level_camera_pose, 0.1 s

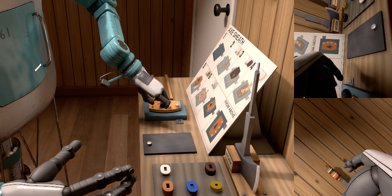R -74 299 387, 65 -9 75, 75 -5 -66, 96, tips 15 -12 123, 21 106 124, 4 106 125. L 33 488 909, 29 89 37, -79 0 61, 12, tips 17 -28 106, 17 -66 108, 6 -43 73. Base. Camera 552, 0 45 89, 100 1 0
R481575347565491575575495434096t500500500i500500500m500500500 L508622477529589537421500561012t500500500i500500500m500500500 B500500500

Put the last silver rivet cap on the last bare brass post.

L506622473515595529410501544012m500500501
